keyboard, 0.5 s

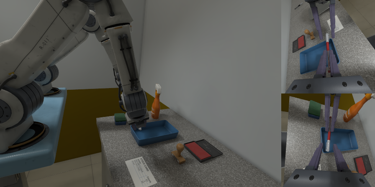R 22 328 521, 12 77 63, 93 -31 20, 35. L 7 325 591, 39 74 -55, -92 34 -19, 9. Camera 1303, 3 31 95, 100 -8 0

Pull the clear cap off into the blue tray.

R> x35 L> x9
